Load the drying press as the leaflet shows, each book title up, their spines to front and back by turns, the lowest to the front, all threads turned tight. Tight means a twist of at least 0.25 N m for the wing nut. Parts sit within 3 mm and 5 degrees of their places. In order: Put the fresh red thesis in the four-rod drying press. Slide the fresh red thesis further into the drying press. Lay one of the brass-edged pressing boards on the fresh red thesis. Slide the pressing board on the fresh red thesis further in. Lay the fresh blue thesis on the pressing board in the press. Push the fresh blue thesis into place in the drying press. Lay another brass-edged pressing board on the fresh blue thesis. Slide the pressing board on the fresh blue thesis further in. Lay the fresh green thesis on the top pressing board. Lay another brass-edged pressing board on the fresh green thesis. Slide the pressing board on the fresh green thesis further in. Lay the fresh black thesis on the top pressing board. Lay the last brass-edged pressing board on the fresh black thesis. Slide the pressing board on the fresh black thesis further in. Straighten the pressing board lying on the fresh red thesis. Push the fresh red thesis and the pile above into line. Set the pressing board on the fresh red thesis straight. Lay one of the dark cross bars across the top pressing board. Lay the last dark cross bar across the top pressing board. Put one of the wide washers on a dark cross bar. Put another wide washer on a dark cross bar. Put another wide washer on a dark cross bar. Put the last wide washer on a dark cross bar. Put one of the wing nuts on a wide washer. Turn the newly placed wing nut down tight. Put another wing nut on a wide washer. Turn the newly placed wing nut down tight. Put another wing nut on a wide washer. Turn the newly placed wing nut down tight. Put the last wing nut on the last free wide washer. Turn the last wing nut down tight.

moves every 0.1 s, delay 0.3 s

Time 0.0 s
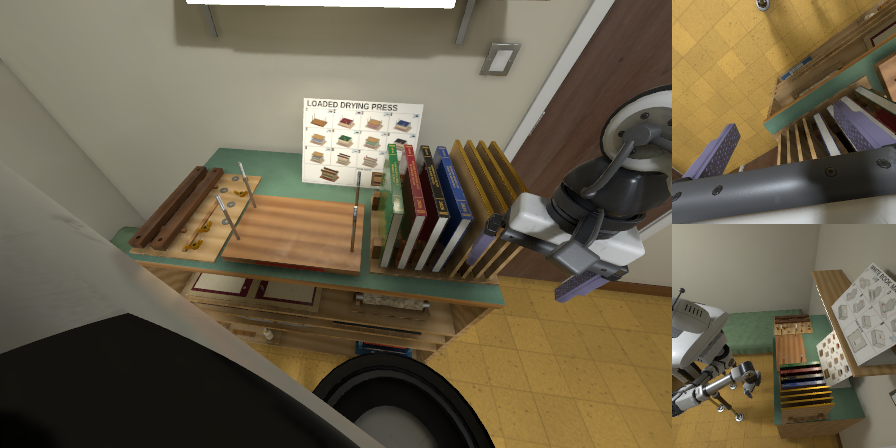C548 R568579297500600500414500551110e584540210 E530548

hold
B498498502
B493493508
B486486516
B479479524
B473472532
B468466539
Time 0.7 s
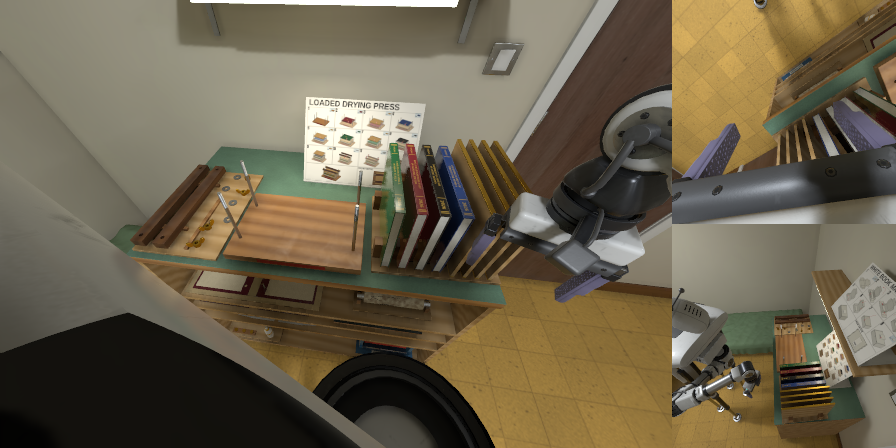C548 R568579297500600500414500550110e584540210 E530548

B463462544
B460458547
B458456550
B457454552
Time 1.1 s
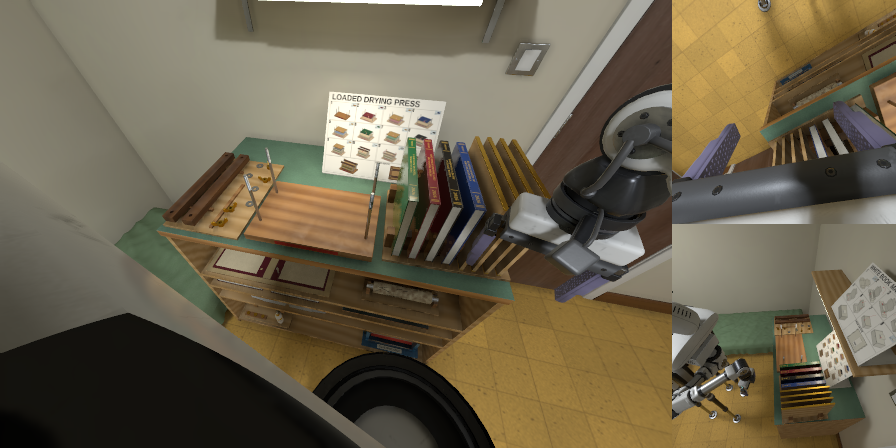C548 R568579297500600500414500550110e584540211 E530548

B457455551
B459456549
B462459546
B465463542
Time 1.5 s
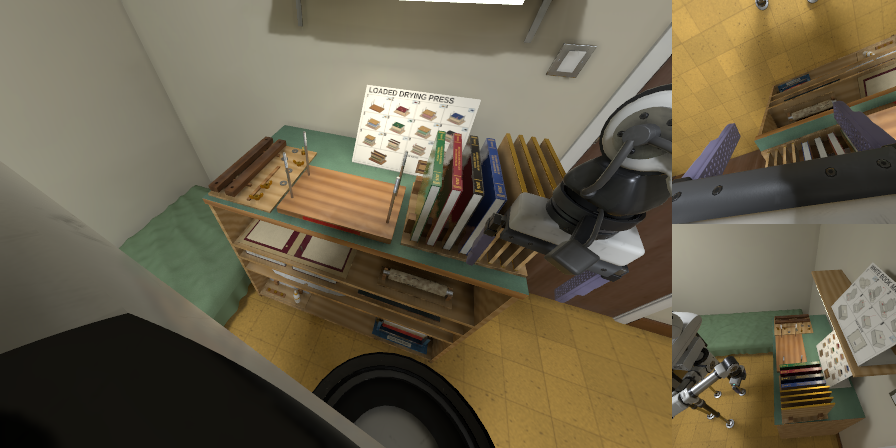C548 R568579297500600500414500550110e584540212 E530548

B470469536
B475475530
B482482522
B488488514
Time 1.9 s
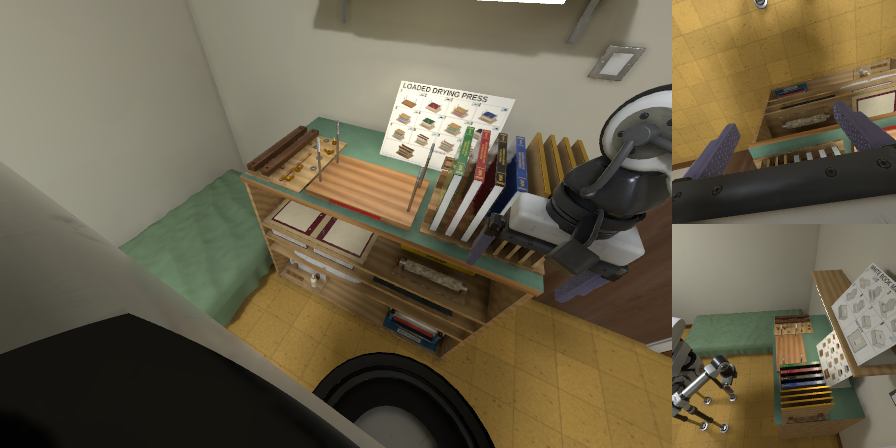C548 R568579297500600500414500550110e584540212 E530548

hold
hold
hold
hold
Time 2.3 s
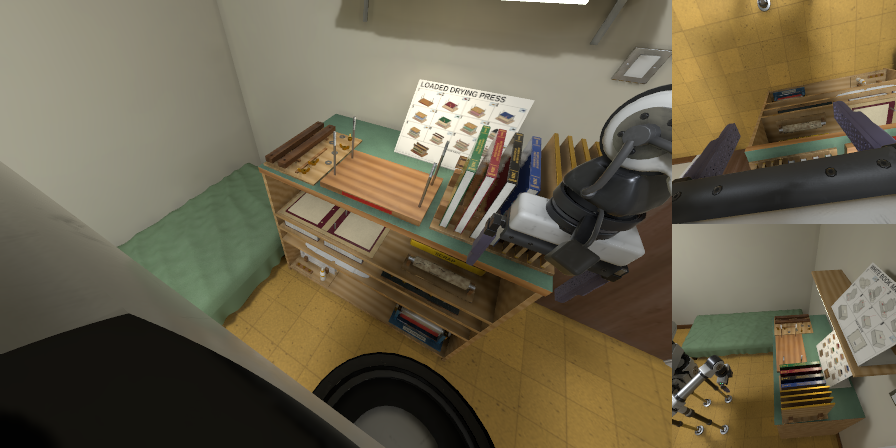C548 R568579297500600500414500550110e584540211 E530548

hold
hold
R500503500
R500510500e500509500
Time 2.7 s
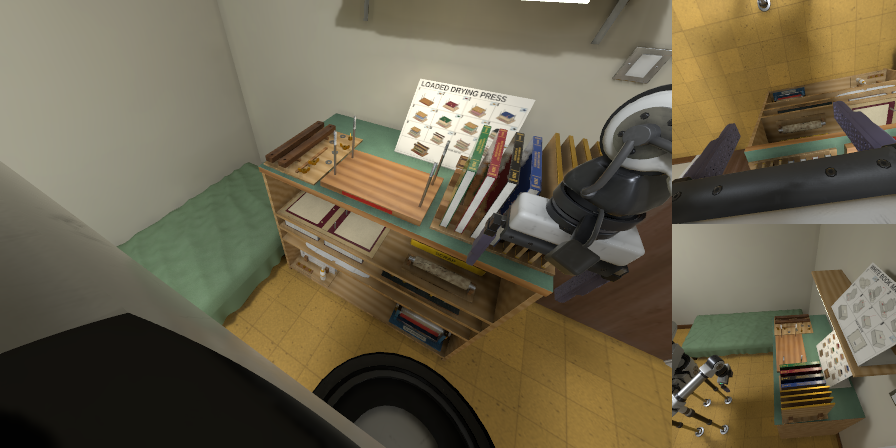C548 R568579297500600500414500550110e584540210 E530548

R500518500e500518500
R500524500e500524500
R500525500e501524500
R500523500e501522500
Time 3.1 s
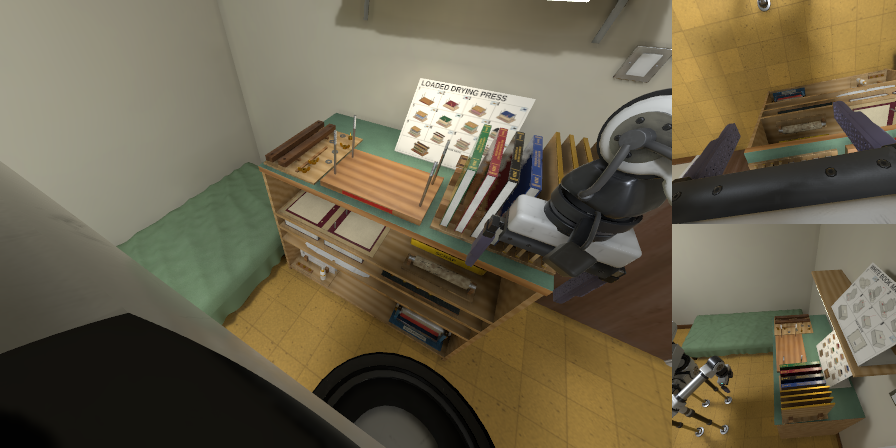C548 R568580297500600500414500550110e584540210 E530548

R500516500e499518500
R500508500e499511501
Re499504500
R500499500
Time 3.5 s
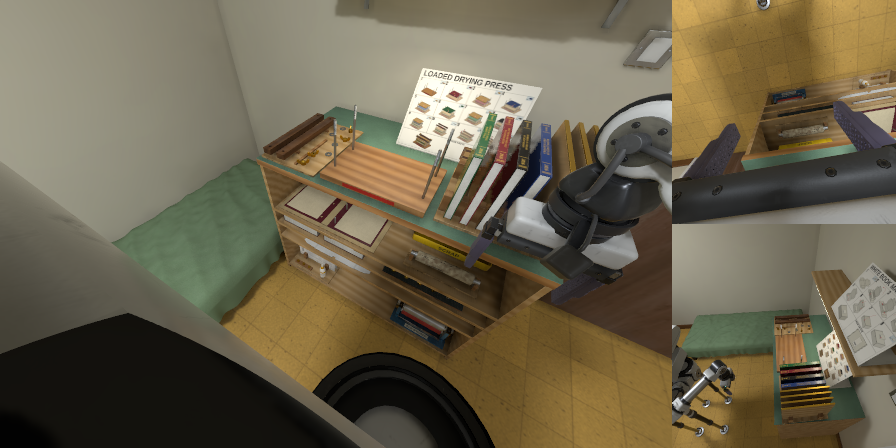C548 R568581297500600500414500550110e584540210 E530548

hold
hold
hold
E490497
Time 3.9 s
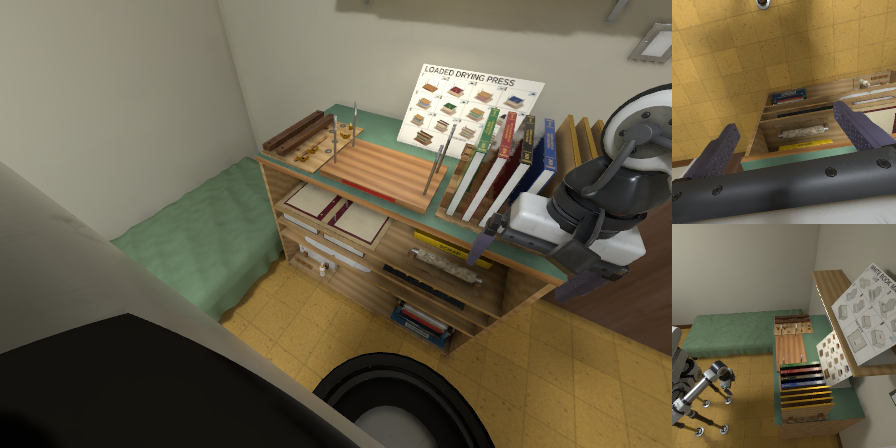C548 R568579297500600500414500551110e584540210 E530548

E464489
E431479
E404471
E396468
E410473
E441482
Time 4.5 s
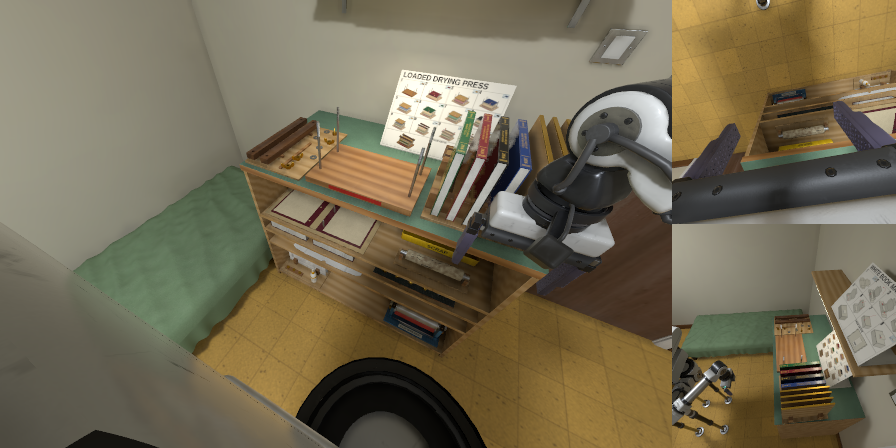C546 R561580303500600500409500541110e586541219 E524546

hold
hold
hold
hold
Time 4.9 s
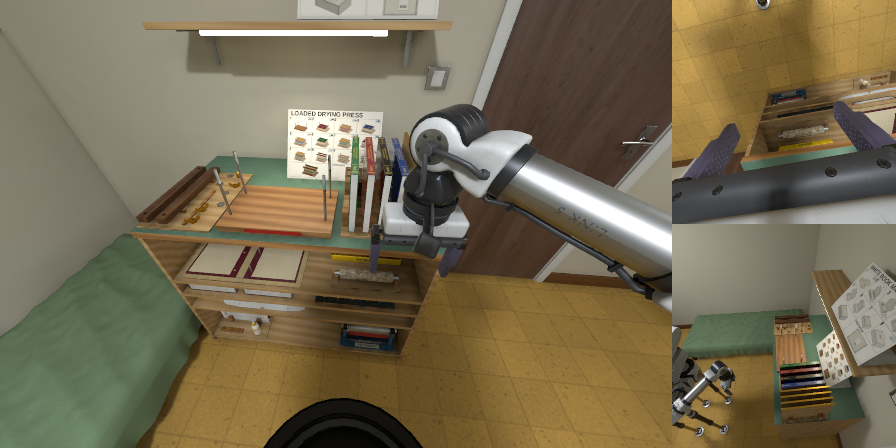C540 R530582319500600500400500504110e585543250 E502540

hold
hold
R497498505502502505500
R493496511505504511500
R490492518507507518500
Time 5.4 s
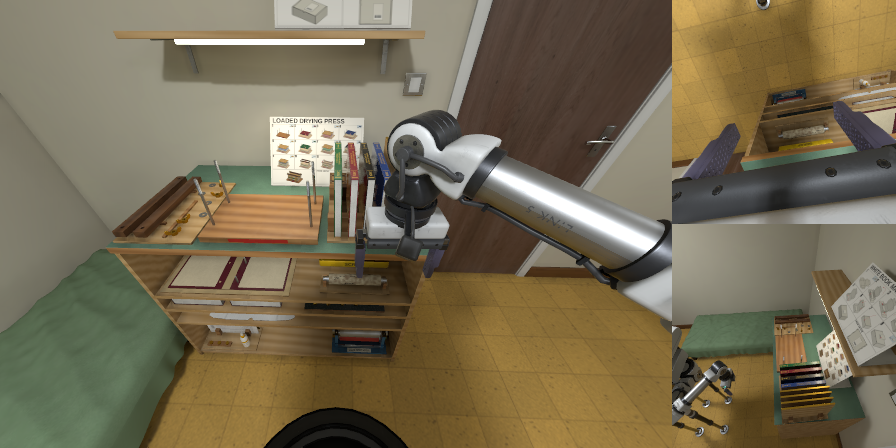C539 R527582320500600500400500500110e584543254 E500539

R487487523509509523500
R484480529510510530500e511535498
R483473533511511536500e511542498
R484466534510512539500
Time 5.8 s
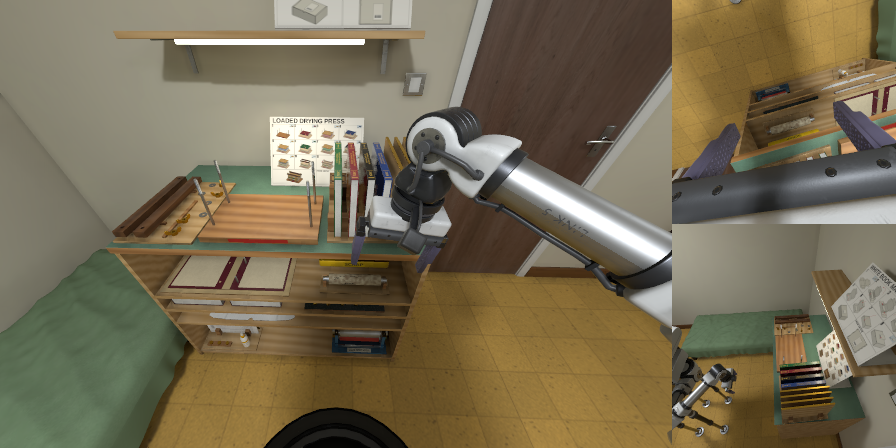C539 R524580325483598508402482506110e586548253 E500539

R485462533509511540500
R487458531507509541500
R491455528506507542500e501551513
R494453526505505542500e497548517
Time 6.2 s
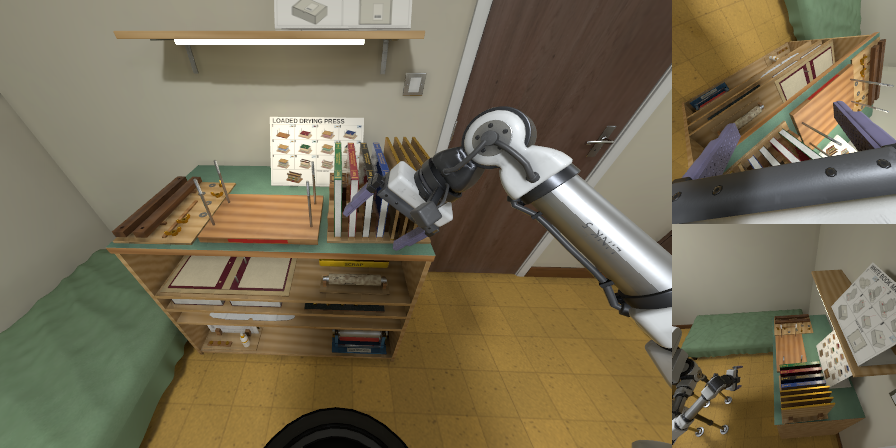C539 R517568338441576526424437515110e590564253 E500539

R498452523503503543500e494550519
R500452521501501543500
R504453520500499543500
R507454519500497543500
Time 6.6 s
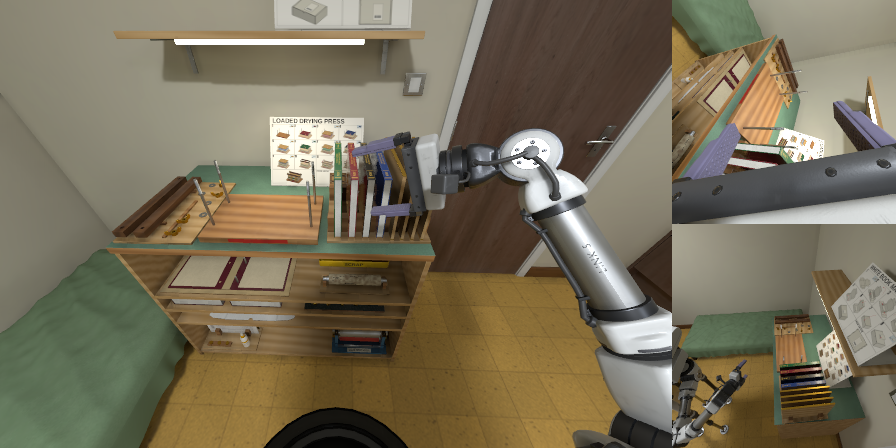C539 R513550350412530537473405514110e590584259 E500539

R510458518498496543500e476549532
R513462517497494542500e472546532
R515466517496493542500e467544534
R517472519495492542500e461545535
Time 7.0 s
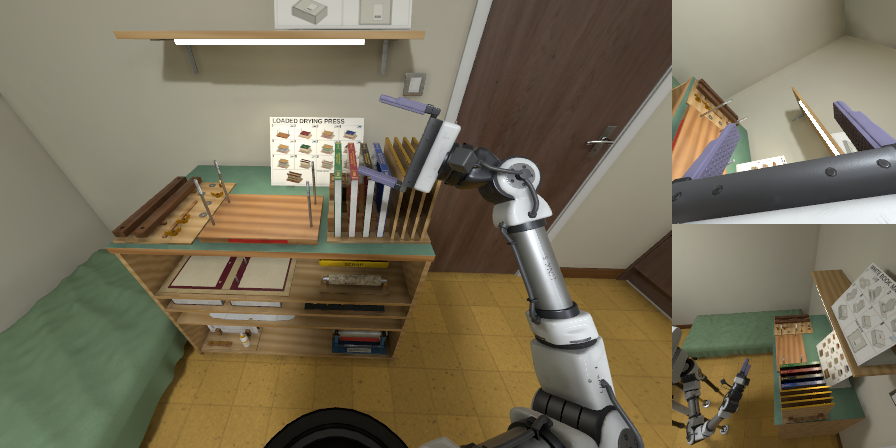C539 R516531358410475536531406514110e585604270 E500539

R517477520494491542500e455543536
R517483521493490541500
R517490523491490541500
R516497525490491540500
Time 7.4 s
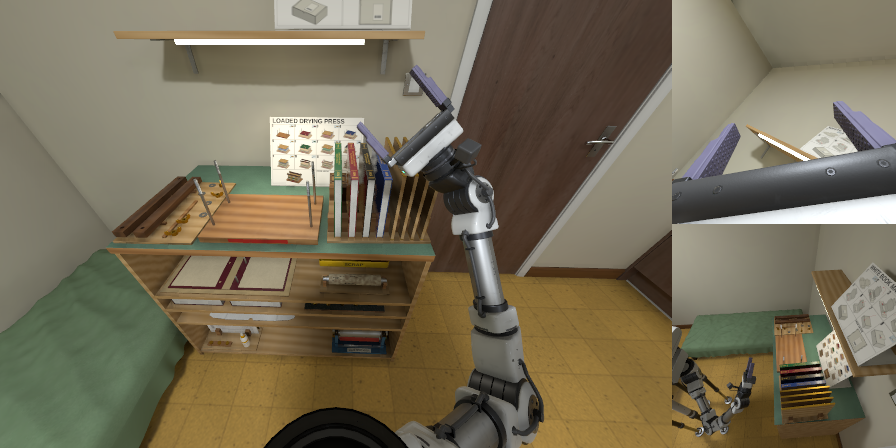C539 R522518365435431532576440525110e572622283 E500539

R514503525489491538500
R511508523489492534500
R510510520489494531500
R509509515491495527500
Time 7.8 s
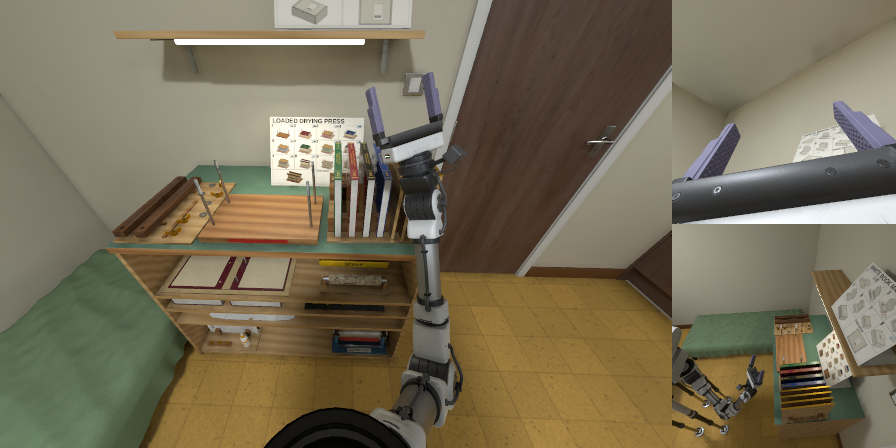C539 R529515375476410536591493541110e550637296 E500539

R508508511492495525500
R508503506493496525500
R508499502494496526500
R508493494496494529500
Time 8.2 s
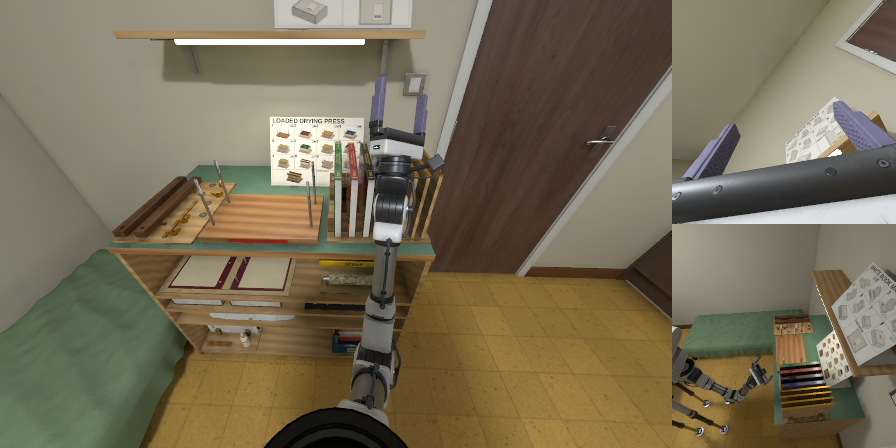C539 R534519383509413549581535547110e522645305 E500539

R510490487498493533500e420467520
R514493481498491538500
R518501478498491541500
R522515478498490543500
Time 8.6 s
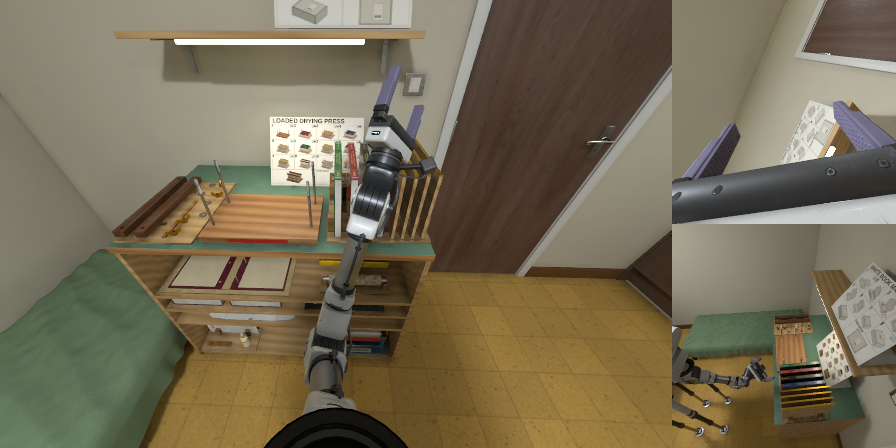C539 R537519384535426558558565548110e494642312 E500539

R523529480497490543500e435445499
R521543485496490542500e445448495
R517554490494490542500e455450494
R511564494493490541500e466455494
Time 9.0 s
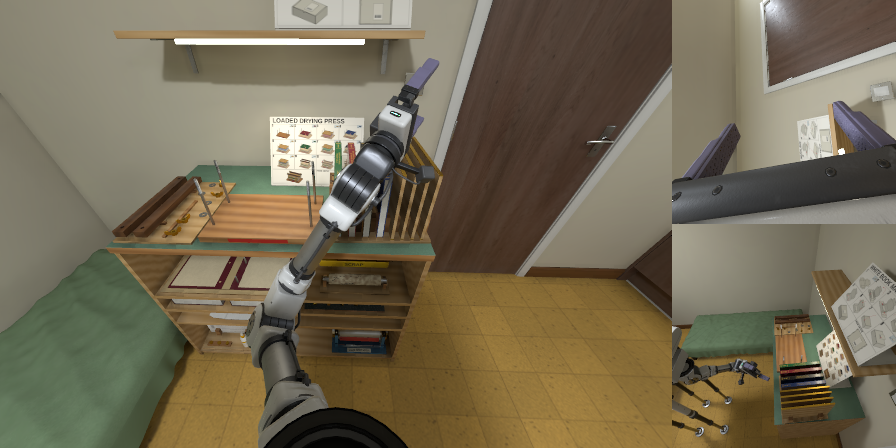C539 R544521376560456567507586551110e465624317 E500539

R504570496492490541500e473456494
R495575498491489540500e478458494
R486576499490487540500e484459497
R476576499491486539500e489461497
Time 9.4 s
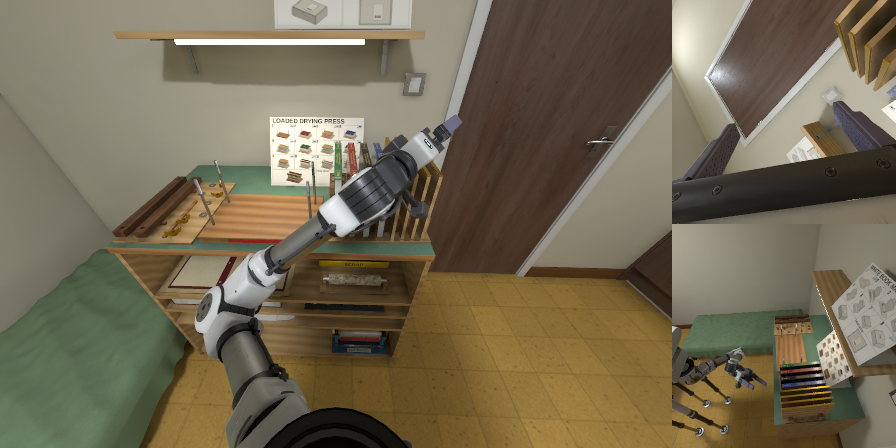C539 R550544372563498578452578541110e446605315 E500539

R468572499491485539500e492461499
R463561500492486535500e497467500
R465547500494488530500e498465500
R470533500496490523500e500468500
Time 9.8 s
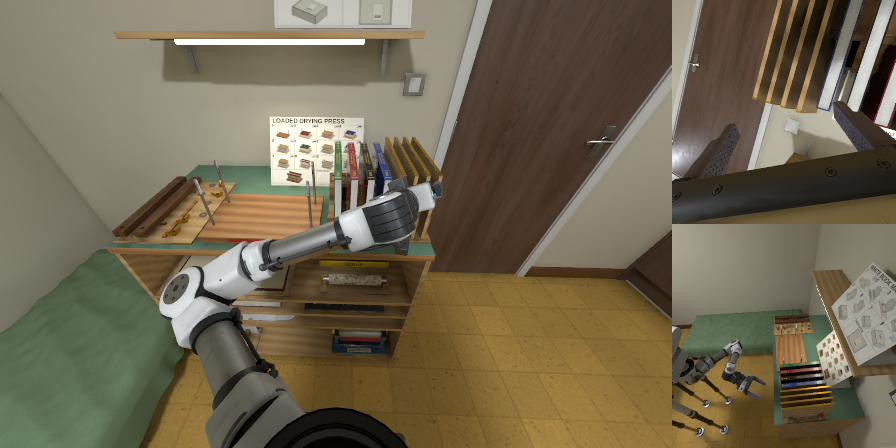C539 R543575372537537585412542520110e439590313 E500539

R476521499498493517500e500476499
R486512499499496510500e501488500
R494505500
hold
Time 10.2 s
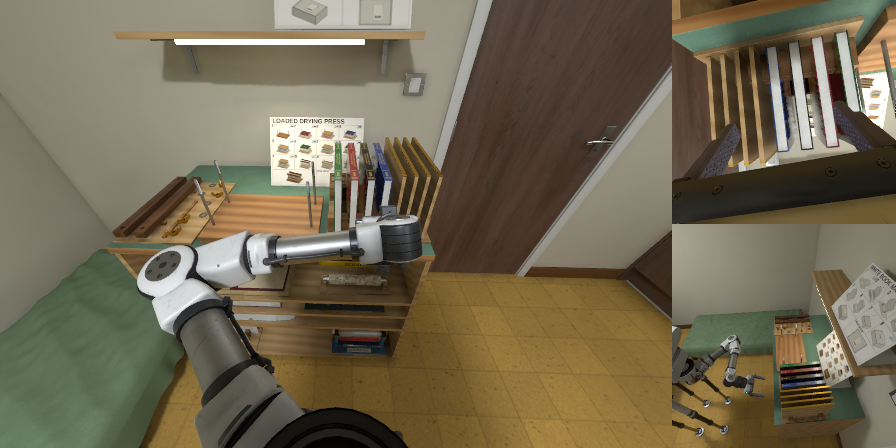C539 R530593372505552585400506503110e437576312 E500539

hold
R496491504498500499486
R490481509496500500460
R482468514494500500500e493485490
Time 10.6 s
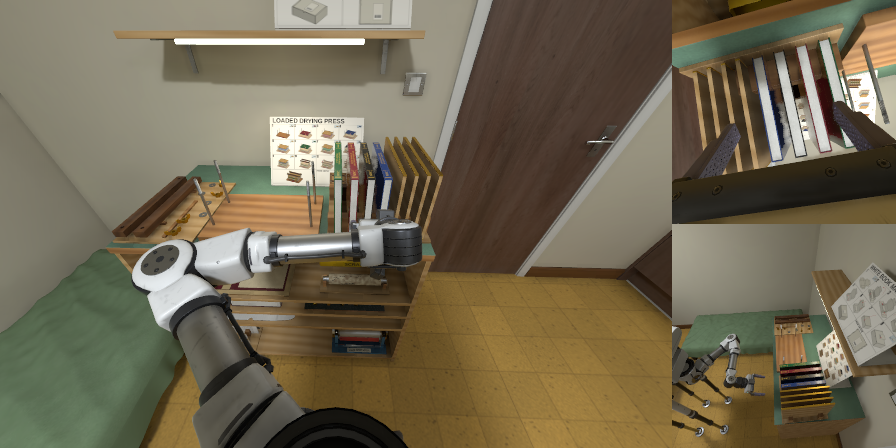C539 R527595372500553585400500501110e437573312 E500539

R478461519492500500460e492481489
R476457527490500500460e497479493
R477458535488500500460e505480501
R483465545487500500474e515481511
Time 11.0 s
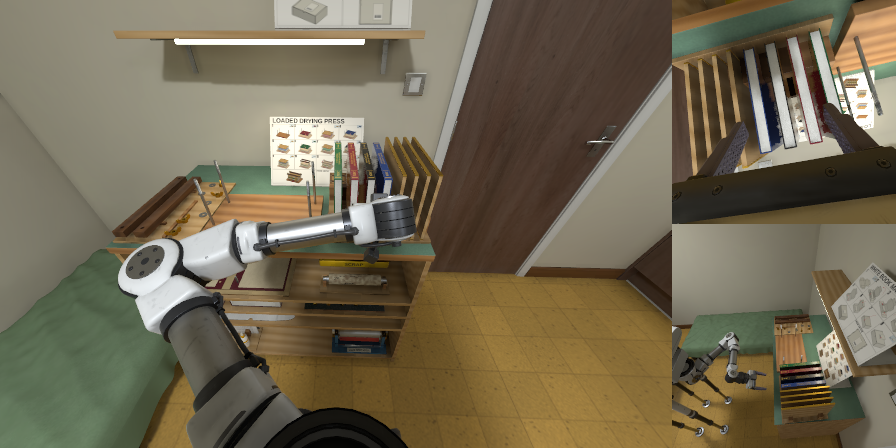C539 R522586376500558582400500501082e436570310 E500539

R489474552486500500500e525482520
R495486558485499500500e535484527
R499495560485499500500e543487531
R501505557484499500500e548491531
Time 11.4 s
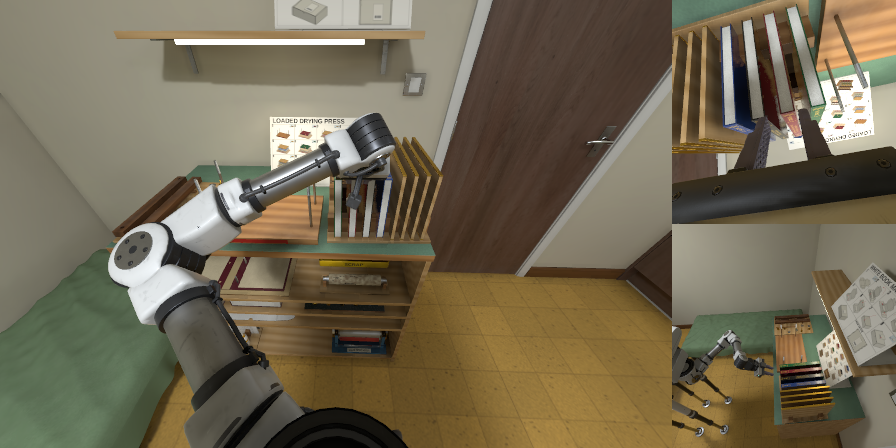C539 R514571391501571570400500501034e437562310 E500539

R501510550484499500500e550492528
R501512537487499500500
R500511525491499501500
R500507513495500501500
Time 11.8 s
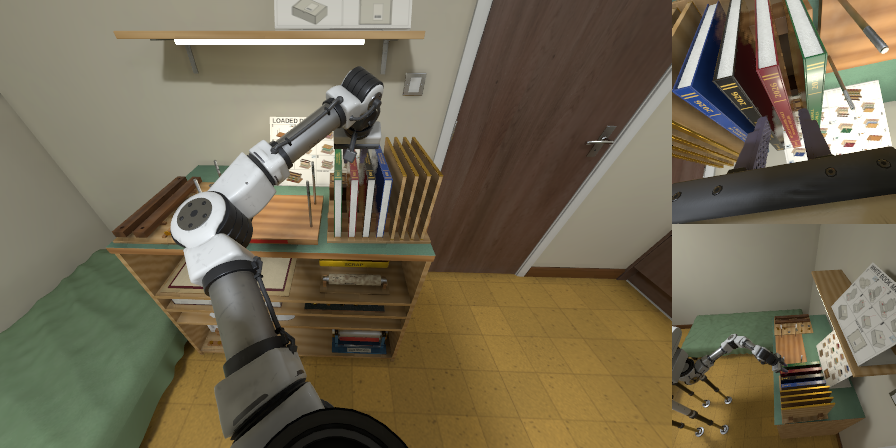C539 R514569414501585552400501501034e454556322 E500539

hold
hold
hold
R501511504
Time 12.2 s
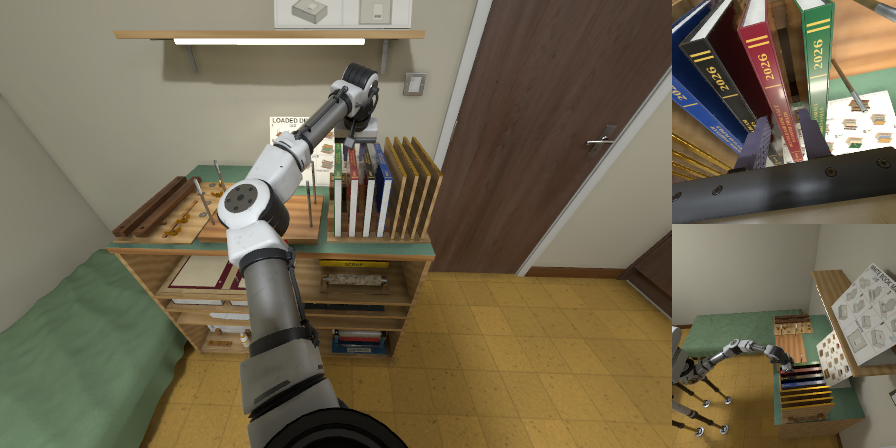C539 R514572423501591541400501500034e468555329 E500539

R502522508
R502531511499500500500
R501532513
R501530512
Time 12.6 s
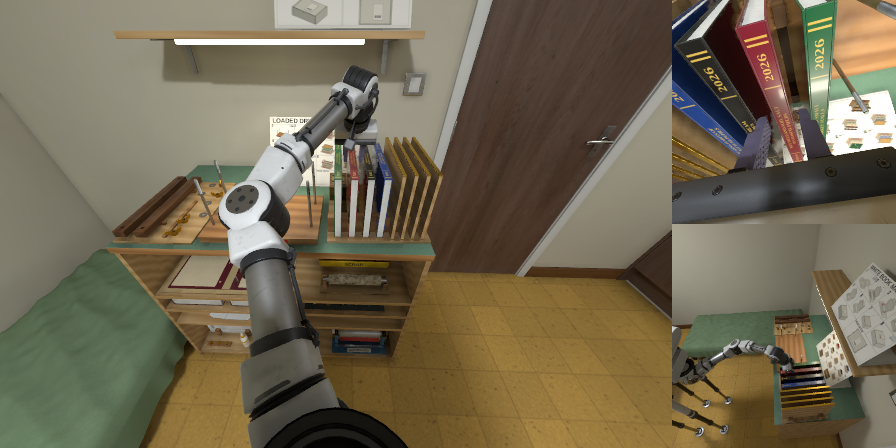C539 R514575424501591542400501500034e468556329 E500539

R500525510
R500515506e500505501
R500506502
hold
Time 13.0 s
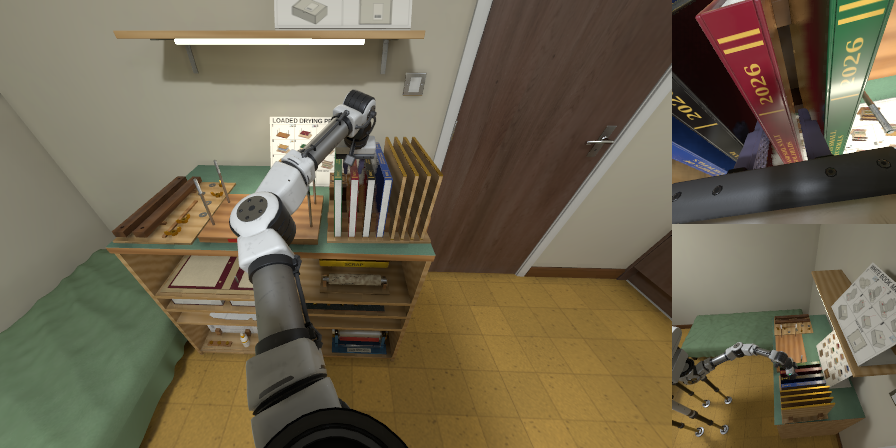C539 R515587429501591541400501500034e470562331 E500539

hold
hold
R500499500500501500466
hold
hold
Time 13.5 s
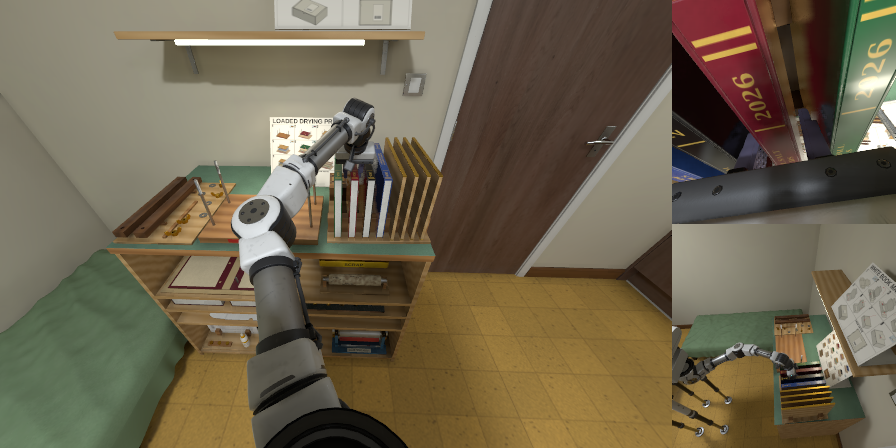C539 R515590430501591541400501500034e470564332 E500539

hold
hold
hold
hold
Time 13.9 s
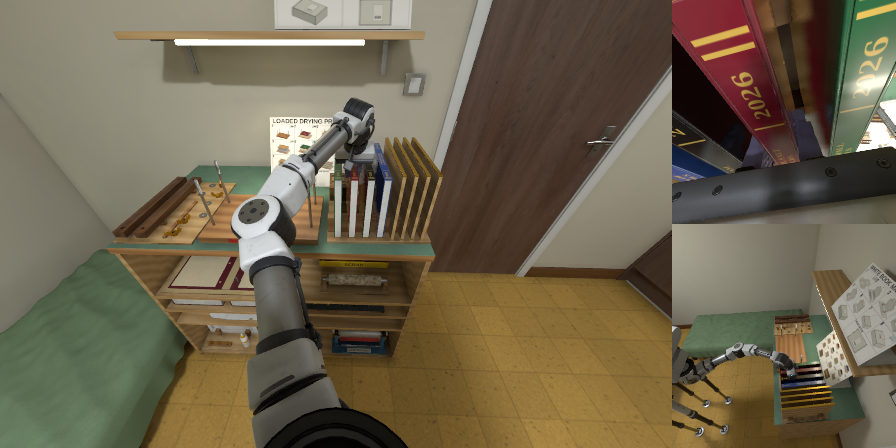C539 R515590430501591541400501501024e469564332 E500539

hold
R500489497
R500475493
R500454488
R500439483503500500500e500470493
R500429477505500500500e495466488
R499430474506500500500e491467485
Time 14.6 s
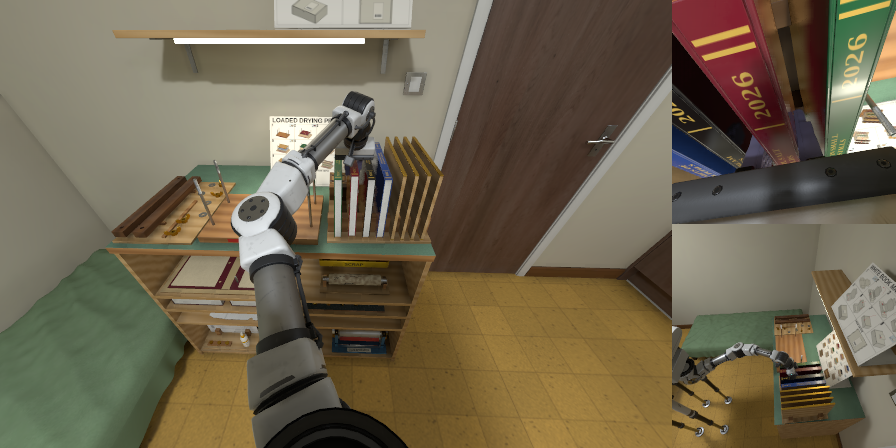C539 R514585427501592539400501501024e470562331 E500539

R499432469508500500500e486470483
R499436466509500500500e482473481
R500437464510500500500e482474479
R499437464511500499500e483474478
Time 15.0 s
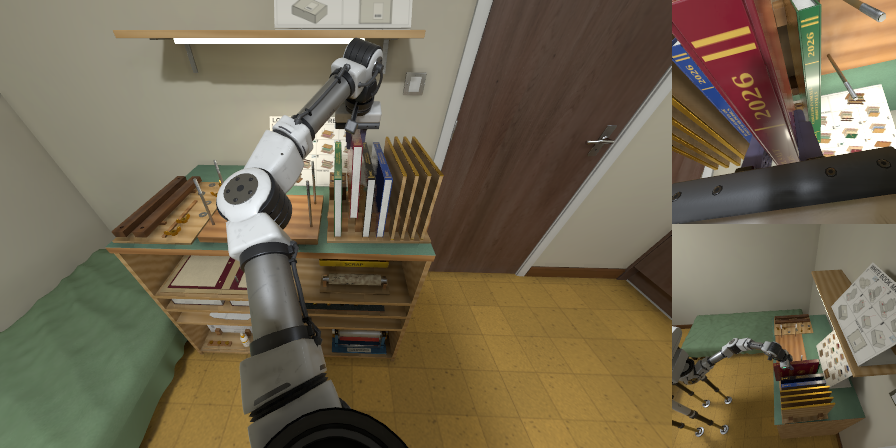C539 R514559419501590543400501501024e470550328 E500539

R497438463512499498500e483476477
R492440464513497497500e480479476
R478454471516492491500e466494474
R463471481520487485500e451512472
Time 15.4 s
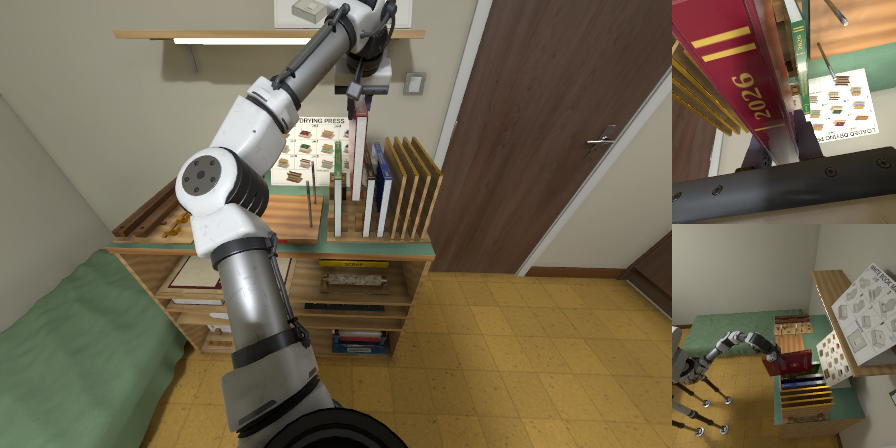C539 R514535404501585553400501501024e464539320 E500539

R450491492520484480500e443530472
R447501497520483478500e446539474
R447506499519482477500e451545474
R447507499519482477500e458548475
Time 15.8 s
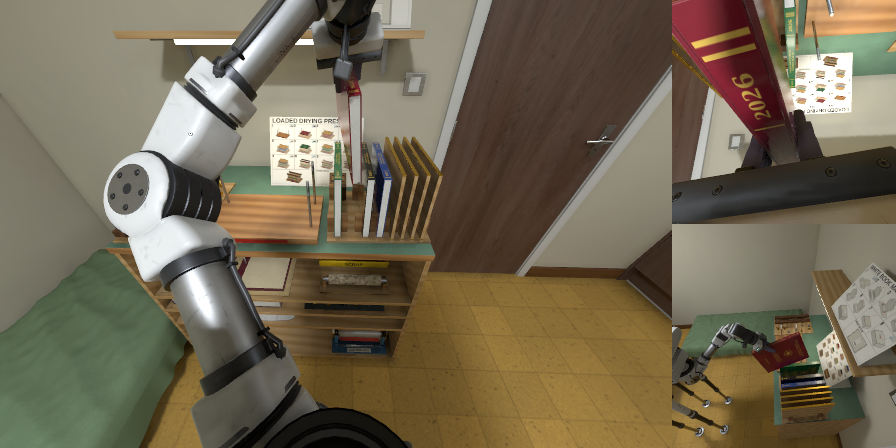C539 R504520394504570571402517489024e451536310 E500539

R448510499519483478500e464551476
R451515498520483478500e470554477
R455522498520482478500e476561479
R458528497520482478500e482563480
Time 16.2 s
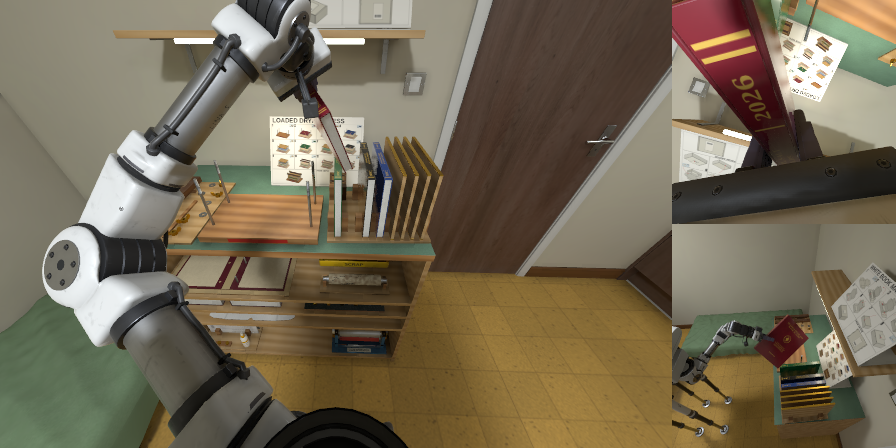C539 R482523394503549587418551474024e432553300 E500539

R462535496519483478500
R465540495519484478500
R469545494520484478500e507583485
R470548494520483478500e516584485
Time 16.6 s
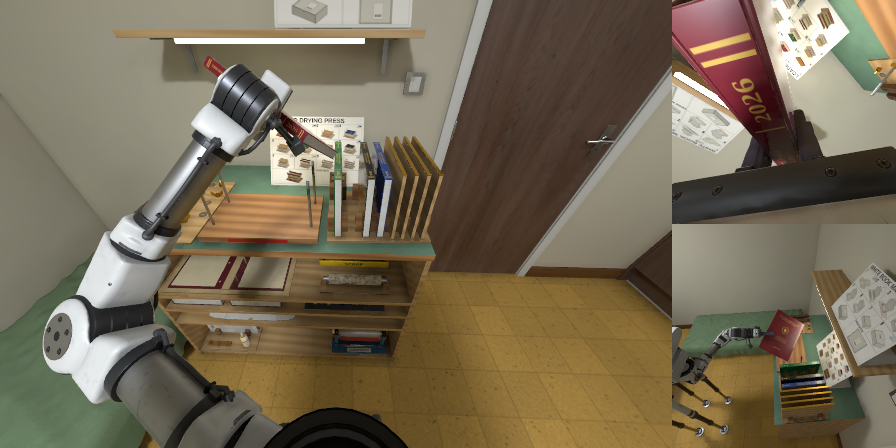C539 R464534393490526596446579473024e422575291 E500539

R472551494519484479500e526583485
R473555494518485480500e533581481
R479559495515489485500e538575475
R486563496510492491500e540567470
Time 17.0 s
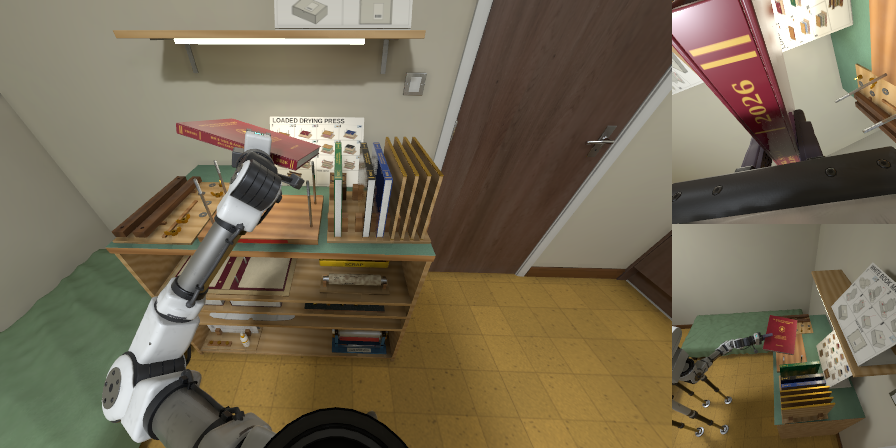C539 R451554391470508595480597486024e424607286 E500539

R494565498506497496500e541558467
R498566499503499499500e542551465
R500566499e544545465
R501563499e547540467
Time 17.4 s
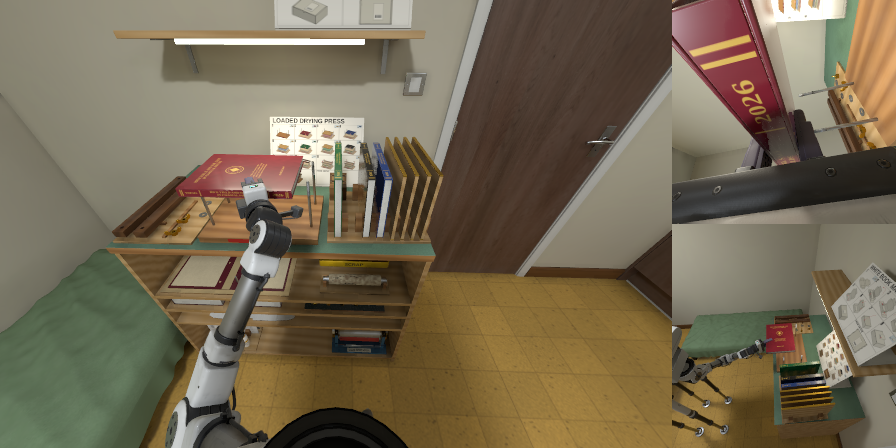C539 R443580390456500590501600500024e438637277 E500539

R501557500e546533472
R501547500e542525478
R500535499e534517484
R501523499e527512489
